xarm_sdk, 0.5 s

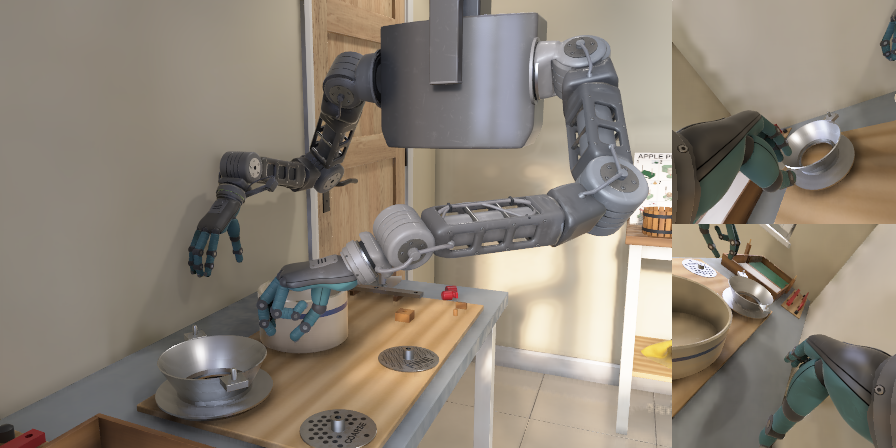R 333 -413 131, 0 0 -100, 100 0 0, 96, tips 15 -12 123, 21 106 124, 4 106 125, -13 107 122. L 603 -92 133, 16 -37 -92, -49 77 -40, 22, tips 15 -28 124, 24 -65 125, 6 -65 125, -10 -40 66. Base. Camera 1292 353 449, -87 -45 -19, -45 89 -2
right.set_servo_cartesian([333.2, -413.2, 130.6, 180.0, 0.0, 90.0])
right.set_gripper_position(850)
right.move_thumb(14.9, -12.0, 123.1)
right.move_index(21.1, 105.6, 124.2)
right.move_middle(3.9, 106.3, 125.3)
right.move_ring(-12.6, 106.7, 121.6)
left.set_servo_cartesian([603.0, -91.5, 132.5, -156.6, -3.3, -149.0])
left.set_gripper_position(194)
left.move_thumb(15.0, -28.3, 124.4)
left.move_index(23.7, -65.5, 125.5)
left.move_middle(6.0, -64.9, 125.4)
left.move_ring(-10.0, -40.3, 65.9)
base.move(0.0, 0.0, 0.0)

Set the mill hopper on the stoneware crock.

right.set_servo_cartesian([332.8, -413.4, 130.6, 180.0, 0.0, 90.0])
left.set_servo_cartesian([603.3, -110.2, 105.1, -150.7, -0.2, -164.4])
left.set_gripper_position(192)
left.move_thumb(15.1, -28.0, 124.5)
left.move_index(23.8, -65.3, 125.1)
left.move_middle(6.0, -65.1, 125.5)
left.move_ring(-10.0, -40.3, 65.8)
